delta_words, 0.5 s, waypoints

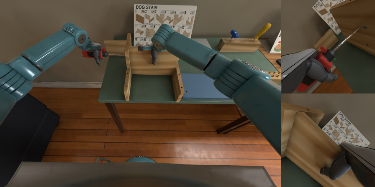R 74 431 523, 0 100 2, 5 -2 100, 11, tips 16 24 124, 21 49 125, 5 50 125. L -238 448 529, -2 100 -9, -9 -10 -99, 0, tips 21 -24 126, 20 -38 102, 5 -34 90. Base. Camera 1366, 0 83 56, 100 0 0

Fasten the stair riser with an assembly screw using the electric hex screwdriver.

R right 1 down 2 near 2 tipnear 1 close 11t505544479i496470482m501484491 L left 16 up 32 away 2 tipaway 0t503483498i499507495m499507484 B500500500
